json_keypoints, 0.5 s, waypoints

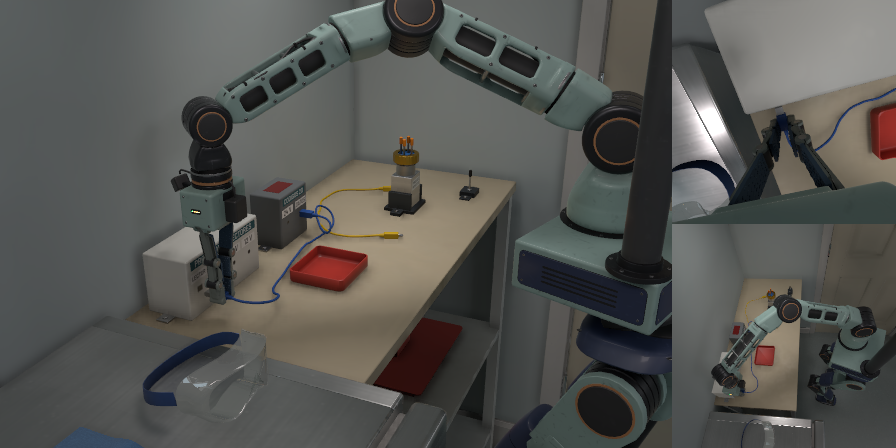R 469 441 61, -2 0 -100, 31 -95 -1, 14. Base. Camera -446 1107 652, 64 -66 -40, -72 -69 -2
{"arm": {"points": [470.6, 440.9, 180.7, 463.5, 457.5, 60.9, 474.0, 425.3, 60.6]}, "base": [0.0, 0.0, 0.000]}

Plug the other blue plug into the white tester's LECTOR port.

{"arm": {"points": [477.6, 441.4, 183.6, 472.3, 450.9, 63.6, 478.4, 431.3, 63.6]}, "base": [0.4, 0.1, 0.000]}
